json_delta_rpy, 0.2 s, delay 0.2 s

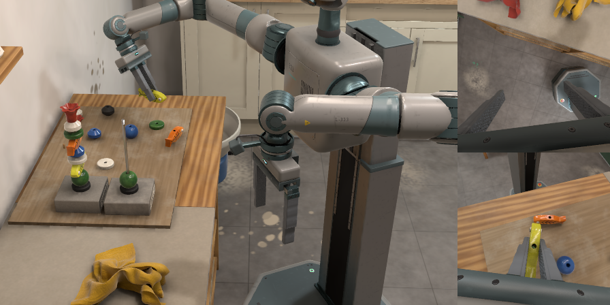R 428 -485 992, -33 41 -85, 79 62 0, 20. L 444 476 1148, 0 0 -100, 0 -100 0, 128. Base. Camera 968 1493 2018, -33 -79 -52, -92 38 0

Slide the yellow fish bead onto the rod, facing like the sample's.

{"right": {"position": {"x": 17.8, "y": 35.6, "z": 23.5}, "rotation": {"roll": 0.2, "pitch": 0.2, "yaw": -5.1}, "grip": 0.01}}
